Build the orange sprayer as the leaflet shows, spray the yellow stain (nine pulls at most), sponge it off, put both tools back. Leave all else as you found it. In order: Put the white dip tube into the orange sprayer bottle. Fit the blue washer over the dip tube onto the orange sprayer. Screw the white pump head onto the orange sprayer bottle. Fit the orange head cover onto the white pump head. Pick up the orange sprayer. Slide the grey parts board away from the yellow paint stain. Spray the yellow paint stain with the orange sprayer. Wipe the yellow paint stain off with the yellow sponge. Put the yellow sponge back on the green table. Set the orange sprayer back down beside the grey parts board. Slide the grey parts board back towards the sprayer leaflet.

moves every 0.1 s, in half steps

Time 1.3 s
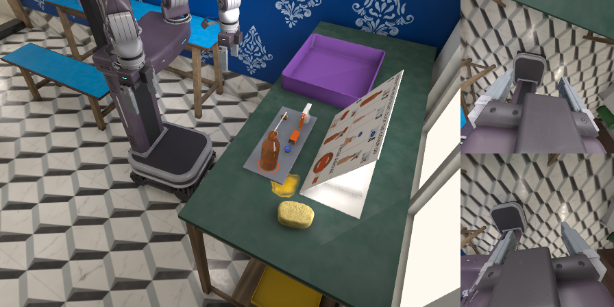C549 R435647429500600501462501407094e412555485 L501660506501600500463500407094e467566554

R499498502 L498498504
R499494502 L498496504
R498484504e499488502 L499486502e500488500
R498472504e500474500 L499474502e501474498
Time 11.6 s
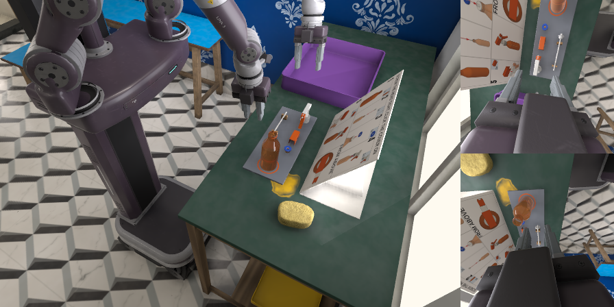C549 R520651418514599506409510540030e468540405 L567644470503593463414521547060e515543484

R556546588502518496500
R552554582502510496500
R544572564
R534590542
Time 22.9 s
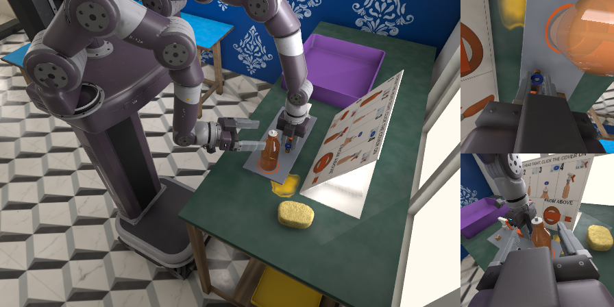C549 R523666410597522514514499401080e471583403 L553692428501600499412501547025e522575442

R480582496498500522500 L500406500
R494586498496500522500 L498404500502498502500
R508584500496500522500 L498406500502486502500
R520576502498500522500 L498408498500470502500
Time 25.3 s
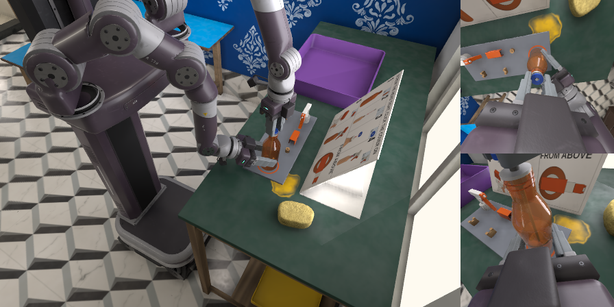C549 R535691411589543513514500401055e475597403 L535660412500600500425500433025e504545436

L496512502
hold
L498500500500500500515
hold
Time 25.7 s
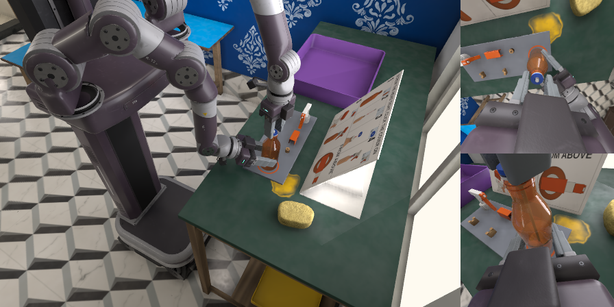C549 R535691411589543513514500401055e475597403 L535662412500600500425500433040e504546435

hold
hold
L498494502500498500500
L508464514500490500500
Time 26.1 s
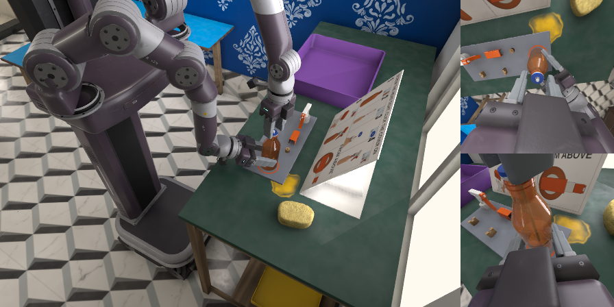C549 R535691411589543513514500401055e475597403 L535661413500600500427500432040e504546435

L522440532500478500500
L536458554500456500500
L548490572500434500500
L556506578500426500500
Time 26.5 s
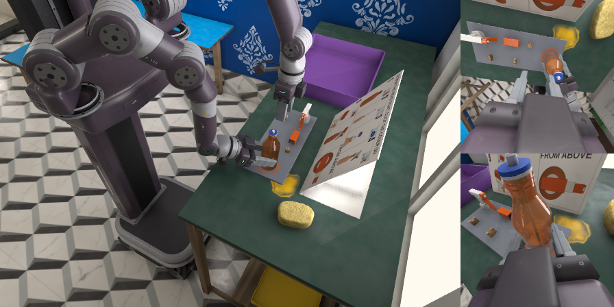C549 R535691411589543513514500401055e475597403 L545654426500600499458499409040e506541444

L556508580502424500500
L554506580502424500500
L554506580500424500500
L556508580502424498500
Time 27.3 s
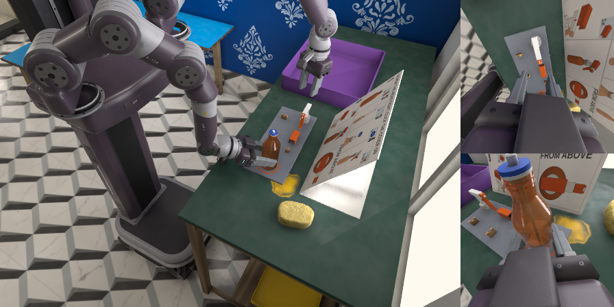C549 R535691411589543513514500401055e475597403 L569659461499600499567500426040e521550465

L544542562502428498500
L526570538502448498500
L508586516500470498500
L500558504500486498500
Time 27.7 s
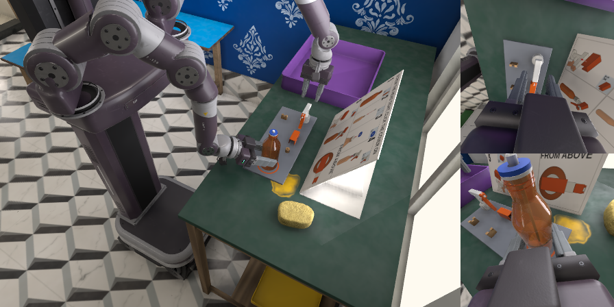C549 R535691411589543513514500401055e475597403 L575672468499600499587500451040e527563471

hold
L496500500
hold
hold
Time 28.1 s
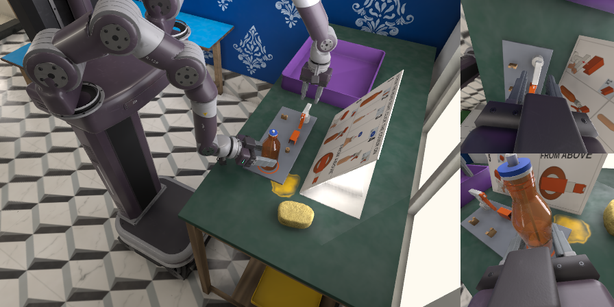C549 R535691411589543513514500401055e475597403 L574675469500600499588500453040e528565471

hold
hold
L498520500
L498542500502500500500
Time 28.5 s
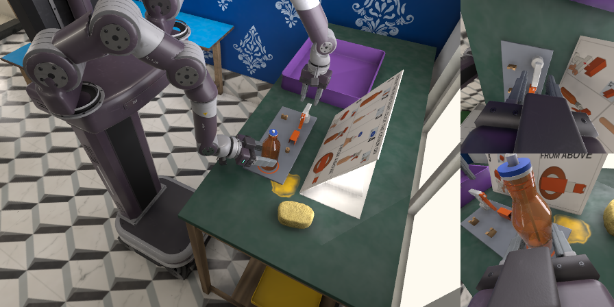C549 R535691411589543513514500401055e475597403 L575679469500600500588500453040e528567471

L498548502
L498542500
L498530500
L498516500
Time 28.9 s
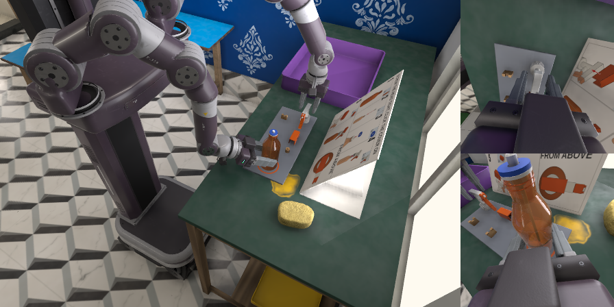C549 R535691411589543513514500401055e475597403 L575687469499600500588501453040e530575471

L498506500
L498500500500500500460
hold
hold
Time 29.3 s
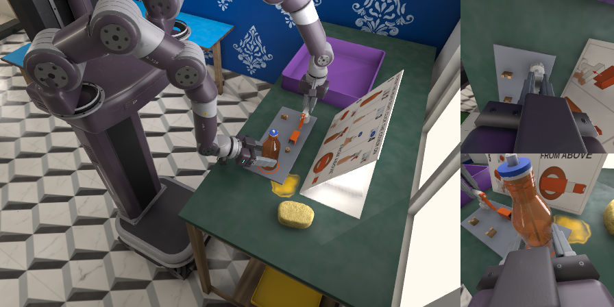C549 R535691411589543513514500401055e475597403 L575688469499600500588501453015e530577471

hold
L496490498
L496452498
L496414496500494500500
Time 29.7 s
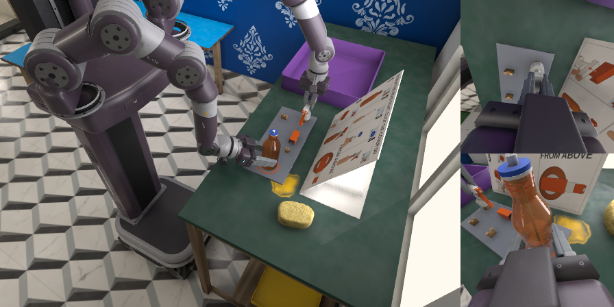C549 R536691411589543513514500401055e475597403 L575681469500600500588500453015e530573471

L486398486500478502500
L474400474498462506500
L460412458496454508500
L448424446496452510500
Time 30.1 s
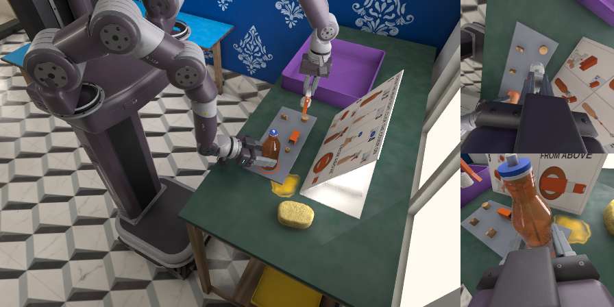C549 R535691411589543513514500401055e475597403 L570663463498600498597502476015e524555468

L442430438496450508500
L442434436496450508500
L438438432494448508500
L436448428494448508500
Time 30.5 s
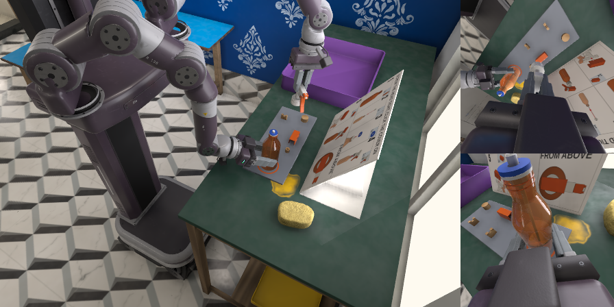C549 R535691411589543513514500401055e475597403 L558649450494600493599507514015e514541462

L432466424494450506500
L430482420492450504500
L428494420492450504500
L434500426492452504500
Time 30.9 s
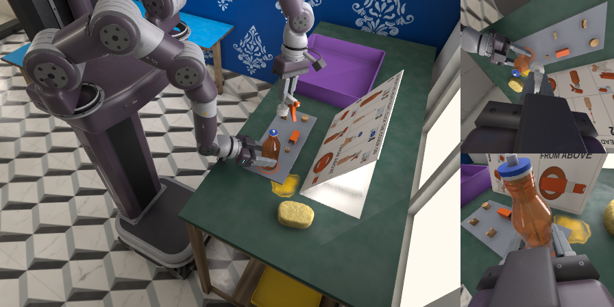C549 R535691411589543513514500401055e475597403 L542645430496599486584511554015e505534455

L456500454494470504500
L482498484
hold
hold
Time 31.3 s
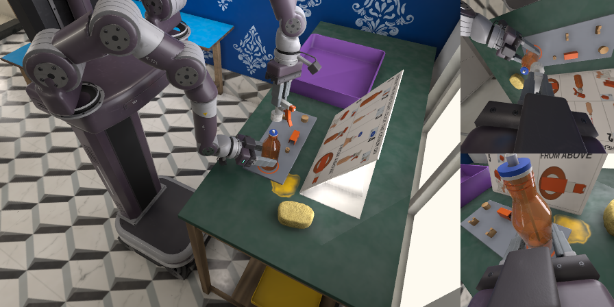C549 R535691411589543513514500401055e475597403 L538645426496598483579514560015e502533453

hold
hold
hold
hold
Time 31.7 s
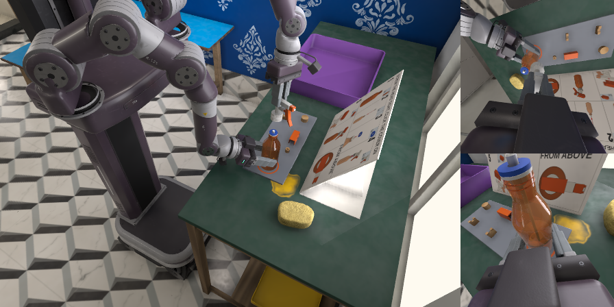C549 R535691411589543513514500401055e475597403 L538645426496598483579514560015e502533453

L496502492480500504500
L494506484460498508500e526516528
L496506484454498510500e532522534
L498504484454500510500
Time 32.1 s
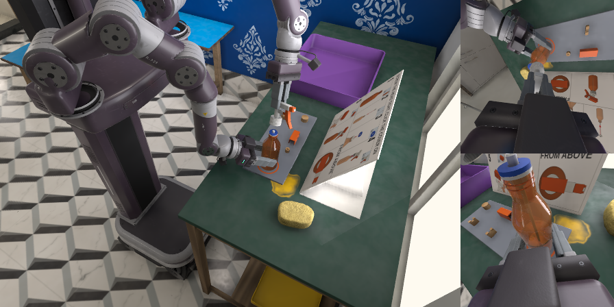C549 R535691411589543513514500401055e475597403 L538646424491592461577531556015e506535458

L498508488466500506500
L498510494480500502500
L496510494490500502500
L496508492
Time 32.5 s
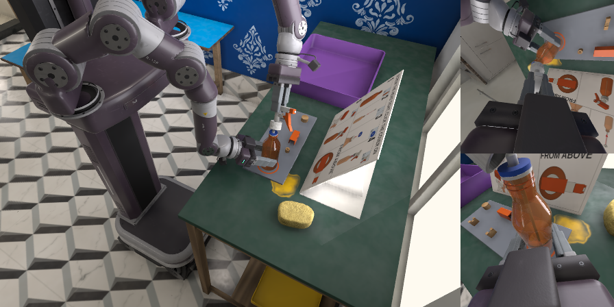C549 R535691411589543513514500401055e475597403 L538649422487583446576544549015e511541461

L496506492
L494504492
L494500490502500498500
L494498488506500498500
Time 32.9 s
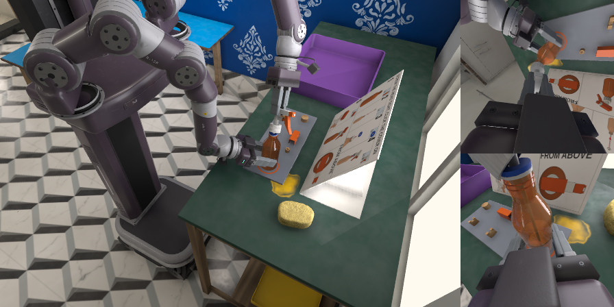C549 R535691411589543513514500401055e475597403 L537650420488584447576543549015e511542460

L492496484518500496500
L492494480528500494500
L492494478532500492500
L492494480534500492500
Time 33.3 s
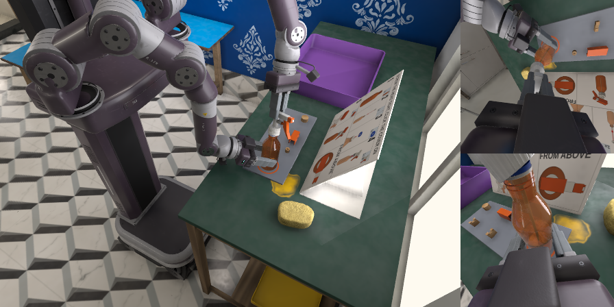C549 R535691411590543513514501401055e475597403 L536650417491593464577529556015e506537452

L494496482530500492500
L494500482528500492500
L494502484526500494500
L496502486524500494500
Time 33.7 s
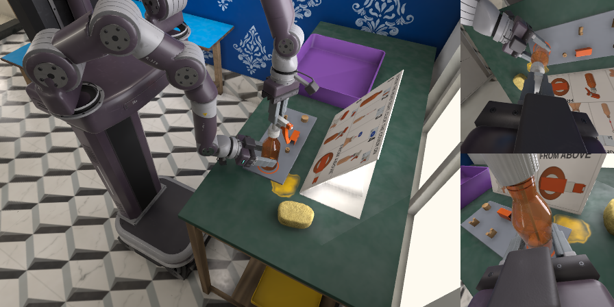C549 R535691411590543513514501401055e475597403 L535650413497599490579509561015e503536443

L496504490518500494500
L496506494514500496500
L498504498508498498500
L498504502504500498500
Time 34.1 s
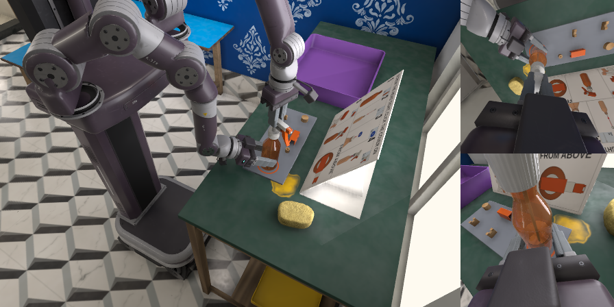C549 R535691411589543513514501401055e475597403 L535651412500600499578501562015e502538438

hold
hold
hold
L498502502502546500500
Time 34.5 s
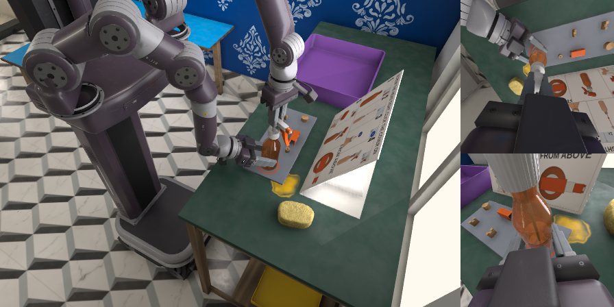C549 R535691411589543513514500401054e475597403 L535651412500600499582501557015e502538438

L498502502502592498500
L498502502502606498500
L500502502502610498500
L500502502502608498500
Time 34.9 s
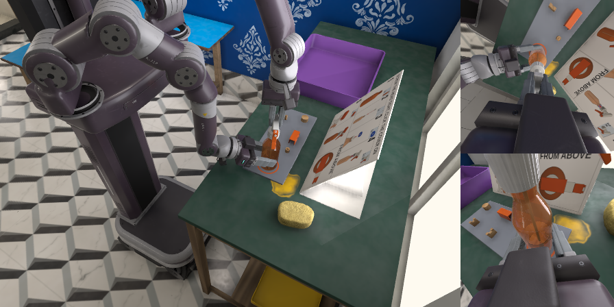C549 R535691411590542513514500401054e475597403 L535651412499600500598501480015e502538438

L498502502502608498500
L498502502500610498500
L498502502500610498500
L500502500500608496500
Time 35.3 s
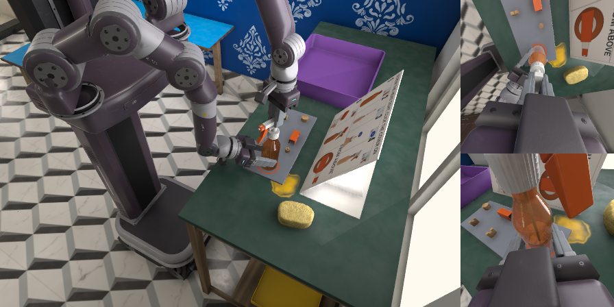C549 R535691411590542513514500401054e475598403 L535651412499600500552501415015e502539438

L498502500500608496500
L498502500500610496500
L498502500500610496500
L500502500500610496500
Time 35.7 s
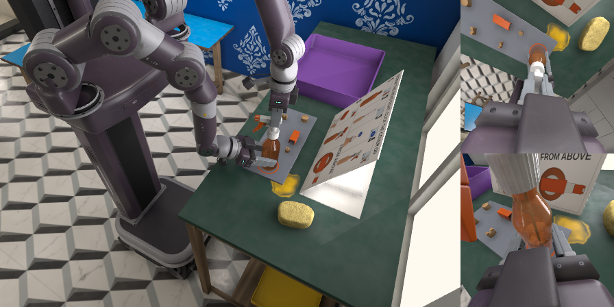C549 R535691411590542513514499401054e475598403 L535651412499600501471501404015e501539437

L500502500498610496500
L498500500498610496500
L498500500498608496500
L498500500498608498500
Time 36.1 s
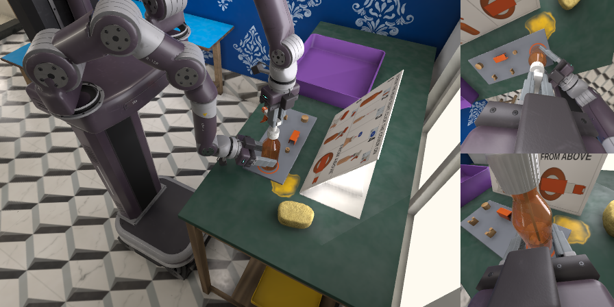C549 R535691411590542512514499401054e475598403 L535652412500600501415501448015e501539437

L498500500498608498500
L498500500498610498500
L498500500498608498500
L498500500498608500500
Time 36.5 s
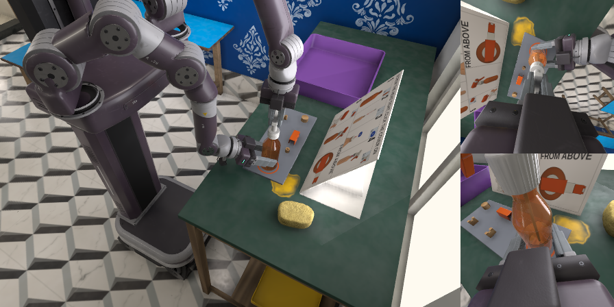C549 R535691411590543512514499401054e475597403 L535652412501600501407500538015e501539437

L498500500498608500500
L498500500498608500500
L498500500498606500500
L498500500498608500500
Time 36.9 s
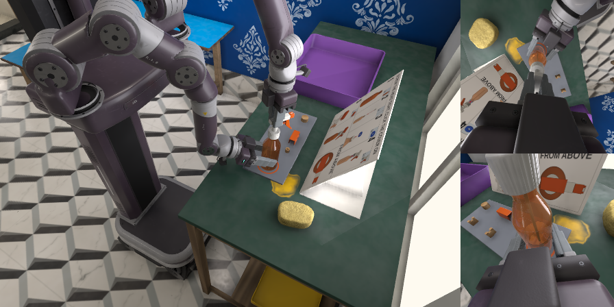C549 R535691411589543512514499401054e475597403 L535652412501600500466500594015e501539438

L498500500498608500500
L498500500500608502500
L498500500500600502527
L496500500500562500500
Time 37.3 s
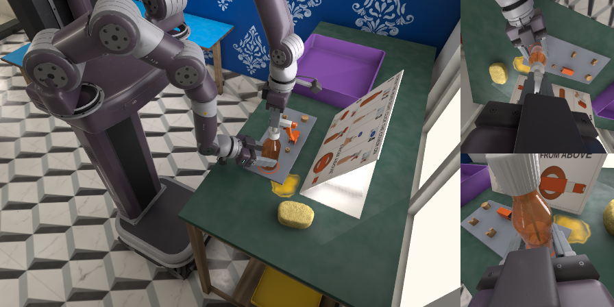C549 R535691411589543513514500401054e475597403 L535652412501600500540500592015e501539438

hold
hold
hold
hold
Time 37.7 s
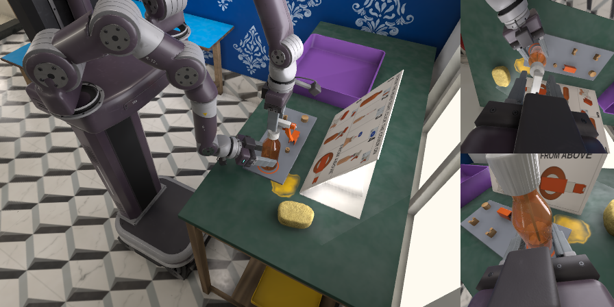C549 R535691411589543513514500401054e475597403 L535652412501600500543500590042e501539438

L498494500
L498472500
L498450500500492500500
L498462500500454500500
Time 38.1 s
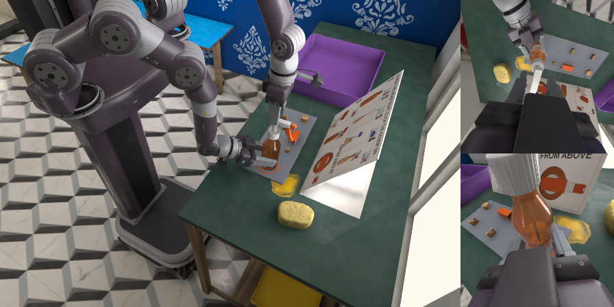C549 R535691411589543513514500401054e475597403 L536645412501600499536500593042e499535439

L496488500500414500500
L496498500500396502500
L498498500500392500500
L498498500500390500500
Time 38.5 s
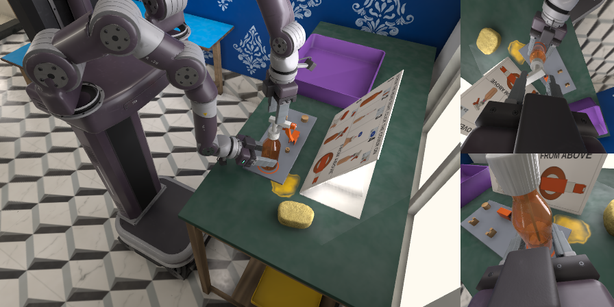C549 R535691411589543513514500401054e475597403 L535645412501600500459501591042e498535440

L496498500500390500500
L498498500500392500500
L498498498500392500500
L498498498500392500500
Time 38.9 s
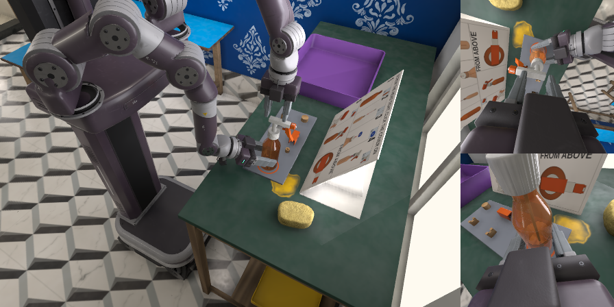C549 R535691411589543513514500401054e475597403 L535645412501600500404501530042e498535440

L498500500500392500500
L498498500500392500500
L498498500500390500500
L496498500500390500500
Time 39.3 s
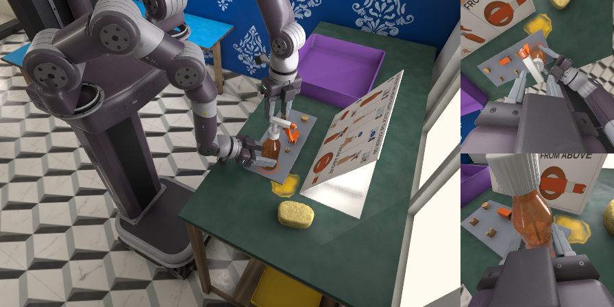C549 R535691411589543513514500401054e475597403 L535645412501600500414501449042e498535440

L496498500500392500500
L498498500500392500500
L498498500500392500500
L498498500500390500500
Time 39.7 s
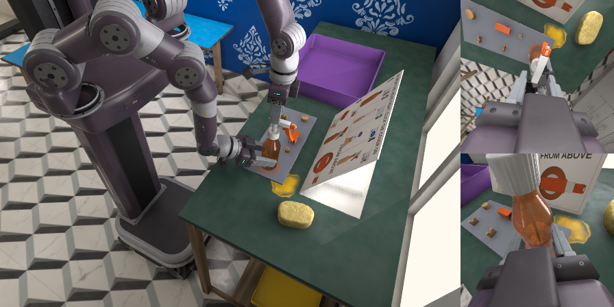C549 R535691411589543513514500401054e475597403 L535645412501600501481501402042e498535440

L498498500500392500500
L498498500500392500500
L498498500500392500500
L498498500500392500500
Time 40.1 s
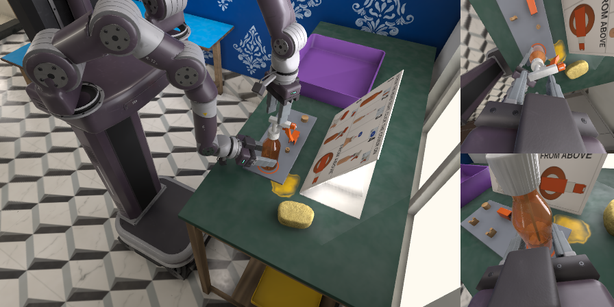C549 R535691411589543513514500401054e475597403 L535645412500600501560501420042e498535440

L498498500500392498500
L498498500500390498500
L496498500500390500500
L498498500500390500500
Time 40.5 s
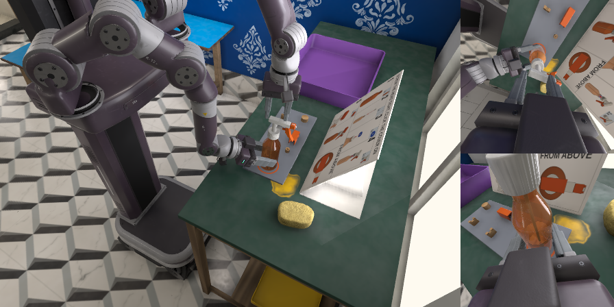C549 R535691411589543513514500401054e475597403 L535645412500600501598501481042e499535440

L498498500500392498500
L496498500500392498500
L496502500500400500500
L498524500500436500500
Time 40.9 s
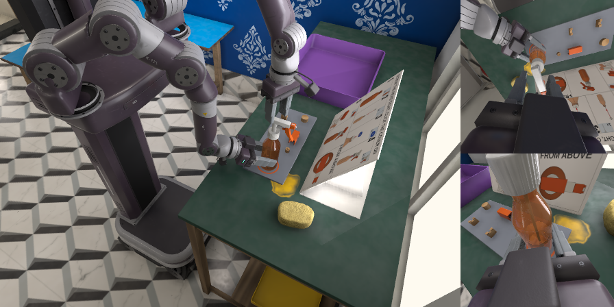C549 R535691411589543513514500401054e475597403 L535646412500600500578500563042e498536440

L498542502
L498530500
L498508500500500498460
L496498500500500498460
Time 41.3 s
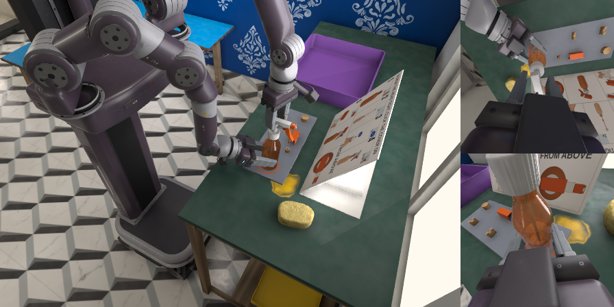C549 R536691411589543513514500401055e475597403 L536652412500600500575500566025e501539438

L496496500498502500460
hold
L498498500500500500500
hold
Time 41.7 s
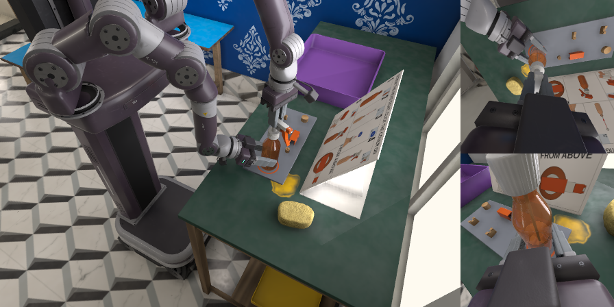C549 R535691411589543513514500401054e475597403 L535652412500600500575500566015e501539438

hold
hold
hold
L498498500500546500500
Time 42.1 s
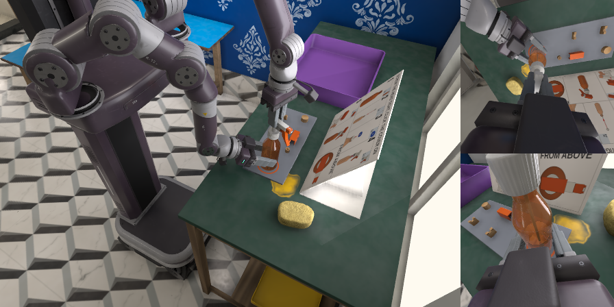C549 R535691411589543513514500401054e475597403 L535652412500600500579500562015e501539438

L498498500500592500500
L498498500500604500500
L498498500500606500500
L498498500500606500500
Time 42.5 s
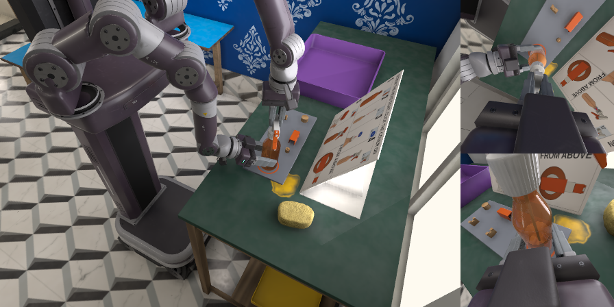C549 R535691411589543513514500401054e475597403 L535652412500600500599500486015e501539438

L498498500500606500500
L498498500500606498500
L498498500500606498500
L498498500502606498500
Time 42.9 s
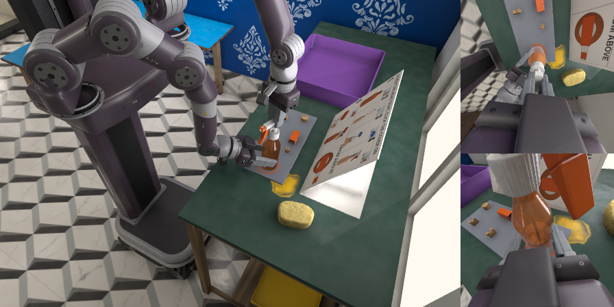C549 R535691411590542513514500401054e475597403 L535652412500600500557500418015e501540438

L498498500502606498500
L498500500500608498500
L498498500500608498500
L498498500500606498500
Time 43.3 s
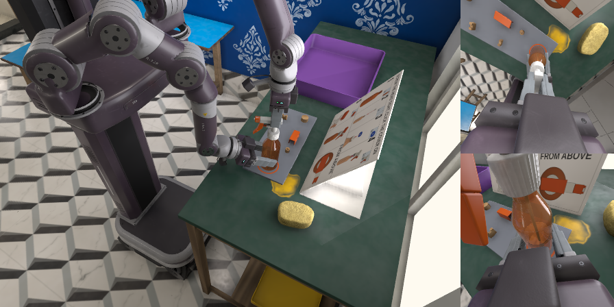C549 R535691411590542513514500401054e475597403 L535652412500600500488500401015e501540438

L498498500500606498500
L498500500500606498500
L498500500500608498500
L498498500500608498500
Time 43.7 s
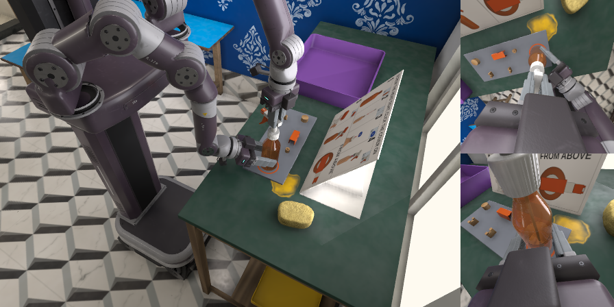C549 R535691411590542512514499401054e475597403 L535652412500600500420500440015e501540438

L498498500500608498500
L498500500500610498500
L496500502500614498500
L496500502500604498500
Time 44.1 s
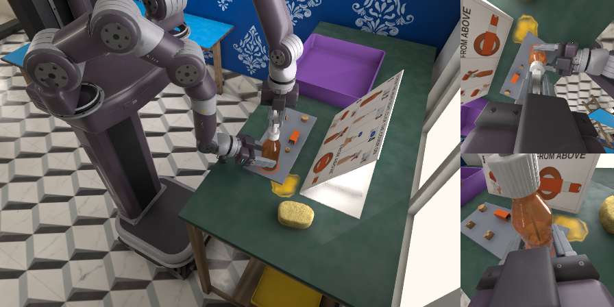C549 R535691411590543508509499400057e475597405 L535652412501600500402501522020e500540438

L498500500500586500500
L498500500500554500500
hold
hold
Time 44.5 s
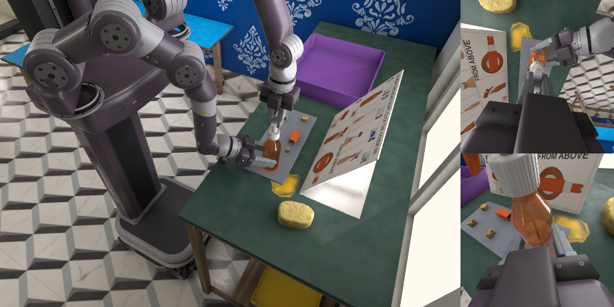C549 R535691411590543510511500401056e475597404 L535652412501600499412501548017e500540438

L496500500
hold
L496500500502498500500
L496500500502490500526
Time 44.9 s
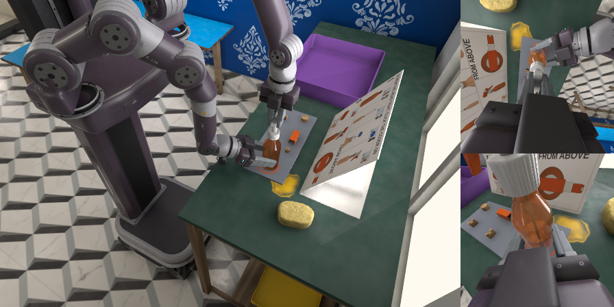C549 R535691411590543511512500401056e475597404 L535652412501600500412501547016e500540438

L496500500500492500500
L498500500
hold
L500490502
